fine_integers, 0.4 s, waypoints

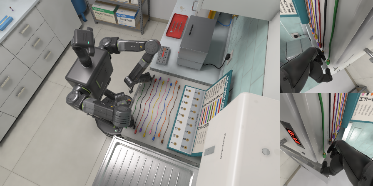R 301 -219 16, -11 -82 -57, 99 -3 -14, 19, tips 17 24 107, 17 71 108, 6 43 75, -10 40 66, -22 39 60. L 297 242 14, -21 80 -57, -98 -16 14, 18, tips 17 -23 106, 17 -70 108, 6 -43 74, -10 -40 66, -22 -39 60. Base. Camera 589 -435 1222, -21 38 -90, 93 36 -7
30070,-21852,1568,16508,17159,-10067,1855,1661,2356,10691,1675,7080,10768,605,4343,7463,-996,4008,6589,-2157,3920,5997,29656,24236,1411,-17758,16229,10638,1840,1672,-2317,10610,1702,-6974,10750,607,-4339,7433,-990,-4014,6590,-2154,-3888,5991,0,0,0

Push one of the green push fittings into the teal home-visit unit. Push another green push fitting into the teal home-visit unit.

30412,-21941,1654,16511,17156,-10051,1011,1737,2659,10528,1811,6337,10623,605,4342,7312,-1075,4022,6606,-2096,3920,5902,29984,24227,1515,-17757,16225,10622,732,1710,-2890,10489,1800,-6136,10537,608,-4389,7283,-991,-4016,6479,-2104,-3938,5841,-15,-8,0
